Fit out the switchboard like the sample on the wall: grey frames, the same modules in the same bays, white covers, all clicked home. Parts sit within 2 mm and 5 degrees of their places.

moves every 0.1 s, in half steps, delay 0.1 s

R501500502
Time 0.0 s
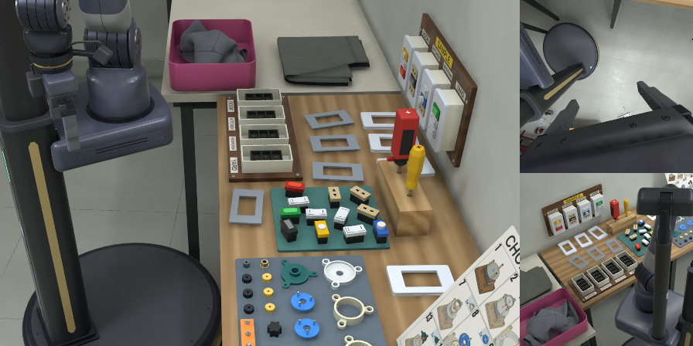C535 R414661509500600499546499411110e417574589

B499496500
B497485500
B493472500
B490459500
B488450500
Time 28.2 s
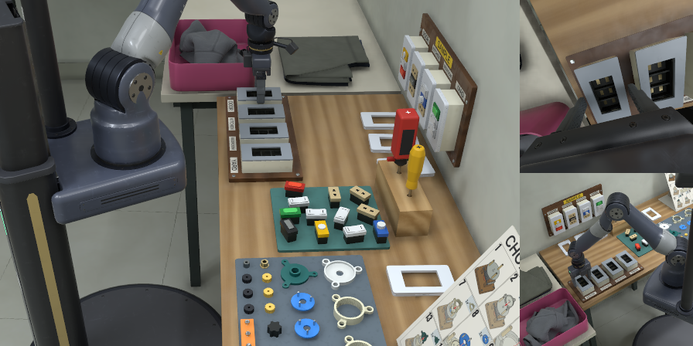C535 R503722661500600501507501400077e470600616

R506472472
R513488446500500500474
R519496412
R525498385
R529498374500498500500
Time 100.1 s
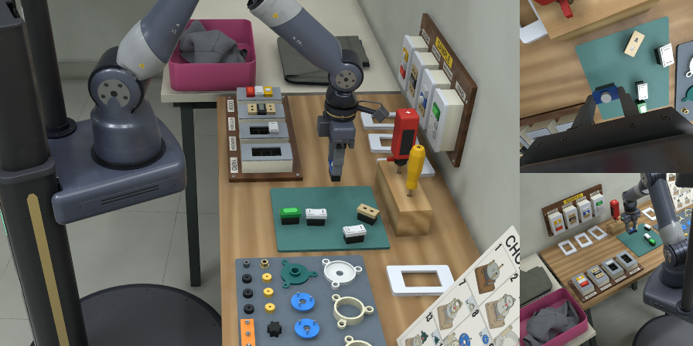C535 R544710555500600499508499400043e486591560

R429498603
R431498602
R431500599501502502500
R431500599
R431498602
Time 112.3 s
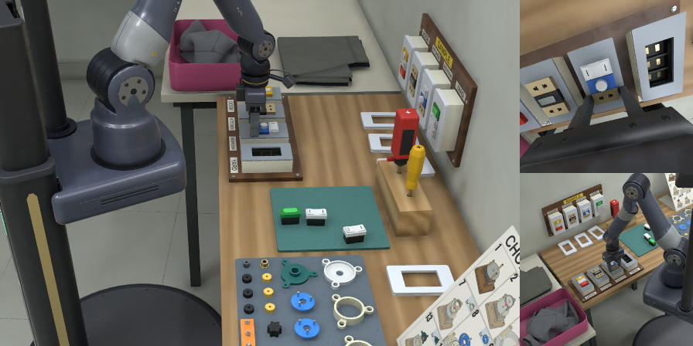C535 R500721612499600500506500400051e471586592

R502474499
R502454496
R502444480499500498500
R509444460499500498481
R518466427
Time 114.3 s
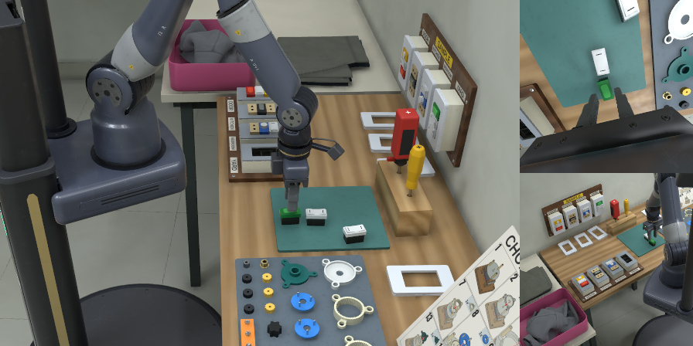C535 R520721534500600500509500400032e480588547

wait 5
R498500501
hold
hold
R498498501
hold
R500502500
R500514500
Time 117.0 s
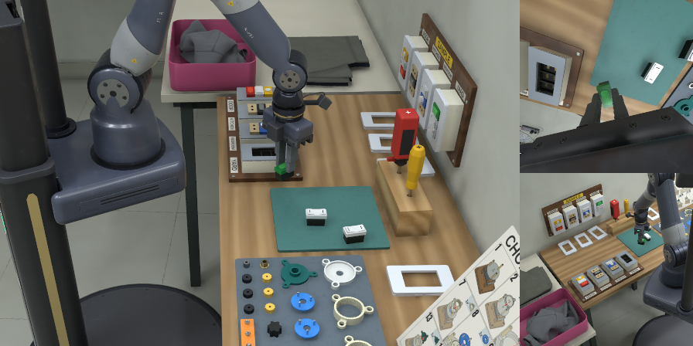C535 R517711559500600500570500429022e471581561

R488500600503418500500
R488500597503420500500
R490500580503434500500
R492502557503452500500
R497506528500476500500
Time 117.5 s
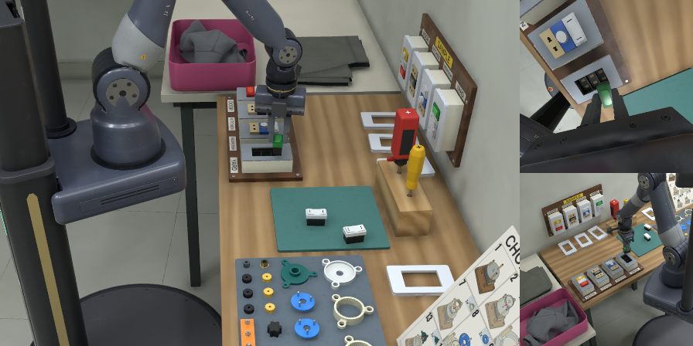C535 R514711585500600500600500495022e470581574

R499510508500492500500
R500510500
R500506497
hold
hold
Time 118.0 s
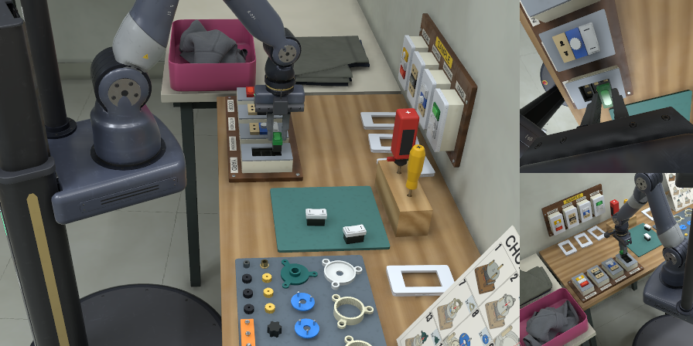C535 R514713589500600500600500506022e471582576

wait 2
R499506498500502500500
R499512498
R500516500
R500518500
R499520498
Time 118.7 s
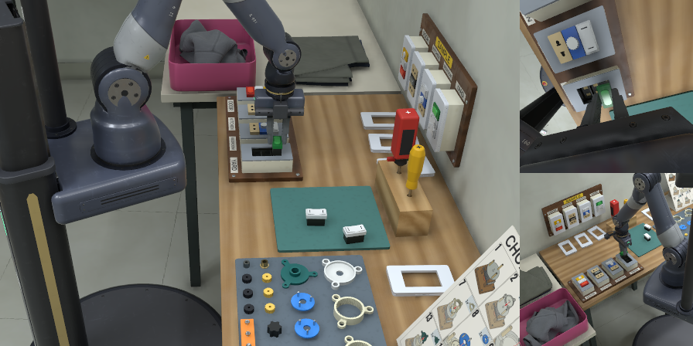C535 R514716589500600500600500505022e473584577

R499520498
R499520498
R499522498
R499526498
R499528498
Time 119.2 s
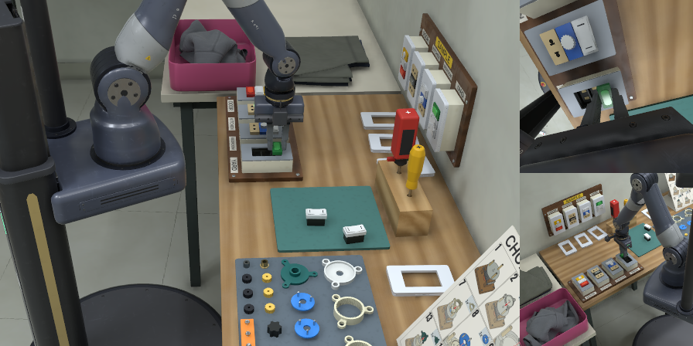C535 R514720589500600500600500505022e477586578

R499522498
hold
hold
R500512500
R499502498500500500510
R499500498500500500508
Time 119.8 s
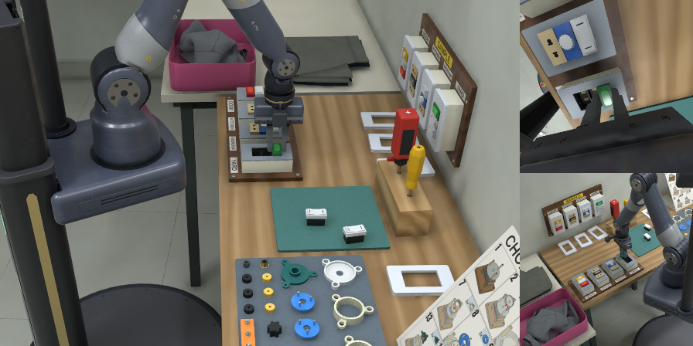C535 R514721589500600500600500505022e478587578

hold
R500498500
R500494500
R500474500
R502456493
R510458471
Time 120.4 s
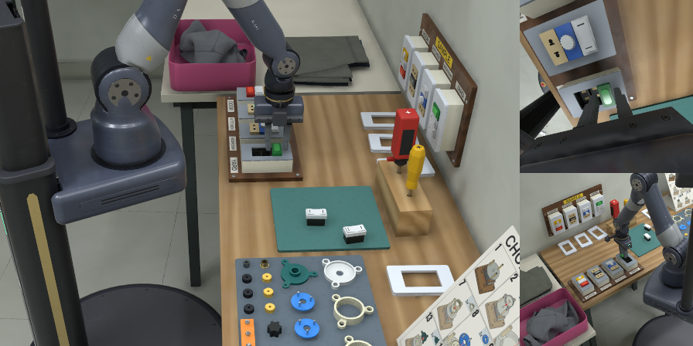C535 R513720589500600500600500505030e476585578

R520472442500502500523
R533486410
R541496385500504500500
R546500376500504500500
R545502374500504500500
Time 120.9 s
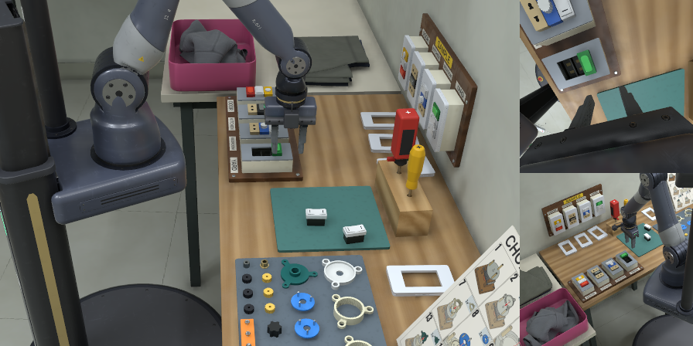C535 R520712570500600500600500503053e474583567

R543502375
R543504378499504498500
R535522403
R525538429498502501500
R514540463
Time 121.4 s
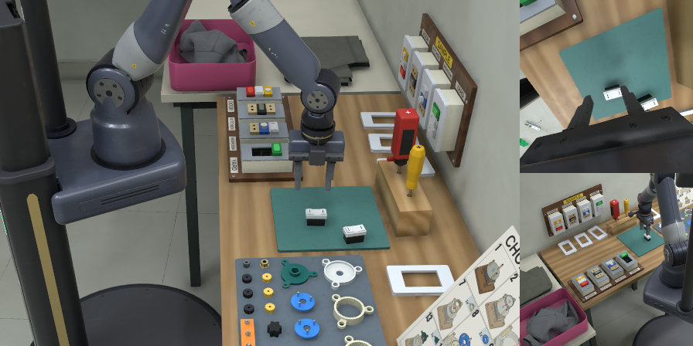C535 R532714538500600501600500500053e482589550

R504534489
R500522500
R498508501499500498500
R498502501
hold
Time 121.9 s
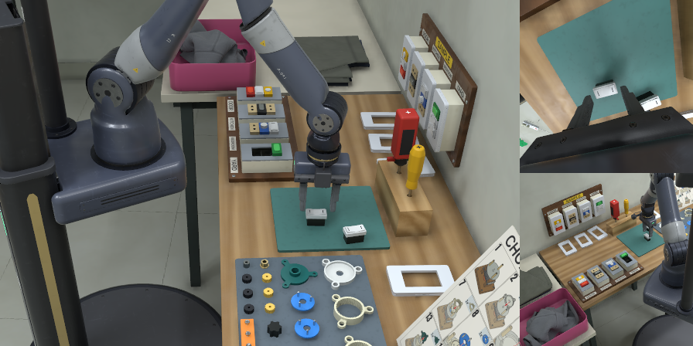C535 R534722533500600500600500500053e487594547

hold
hold
R498512501
R498524501500498500500
R500522503
R498510501500498500480
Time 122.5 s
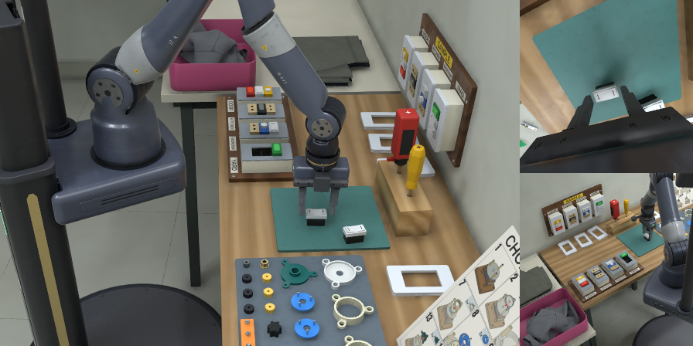C535 R534725533500600500600500500053e489595546

R498504501
hold
hold
R498496501500504500500
R491476515500514500500
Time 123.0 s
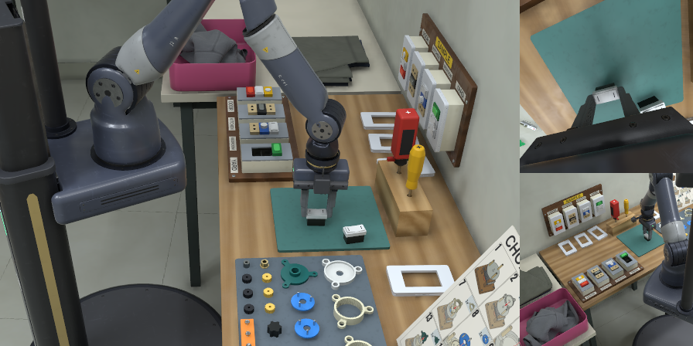C535 R534726533500600500600500501043e490596546

R482450535500528500500
R467422565499550498500
R455410590500570500500
R448430601500580500500
R446460602501582502500
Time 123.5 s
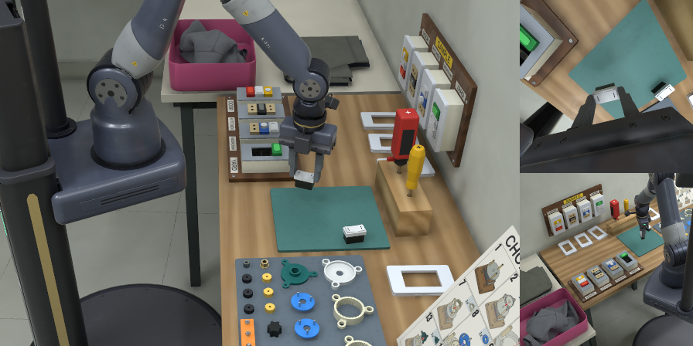C535 R526709550501600500591499458043e477585556

R448482604501584502500
R448494604501584502500
R451500601501582502500
R453502597500578500500
R460512578500564500500
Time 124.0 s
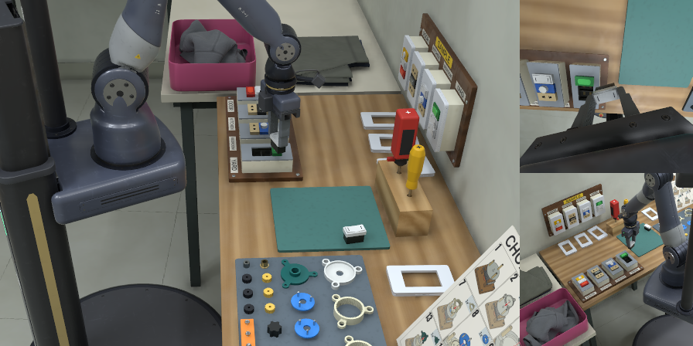C535 R512706578500600500534500406043e464578569

R473520555501546502500
R486526527501524502500
R495528509
R498520501
hold
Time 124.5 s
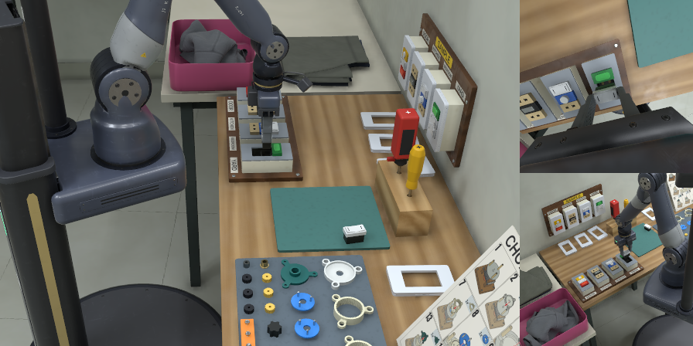C535 R507712588500600500506500400043e466580575

R499502498
hold
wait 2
R500506500
R500512500
R500516500
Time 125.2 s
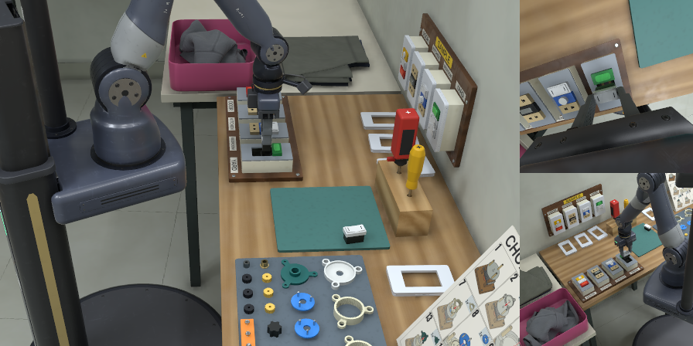C535 R507712588500600500506500400043e468580576

R499520498
R499522498
R499522498
R499522498
R499526498
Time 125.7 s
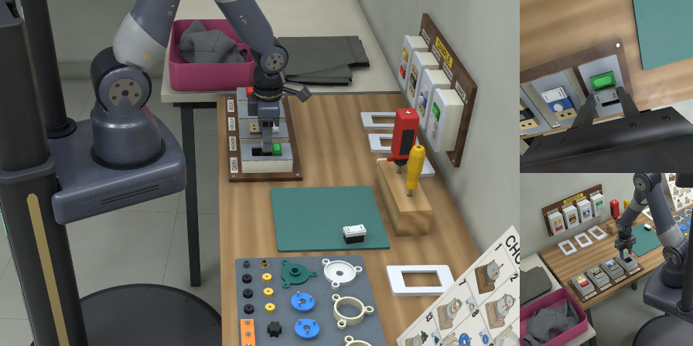C535 R507718589500600500506500400043e472583577

R499526498
R499532498
R499528498
hold
hold
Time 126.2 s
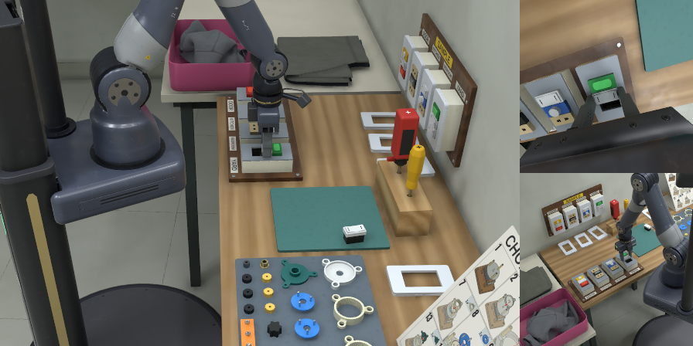C535 R507721588500600500506500400043e476585578

R497510500
R497502500500500500510
R497500500500500500508
hold
hold
R502494499
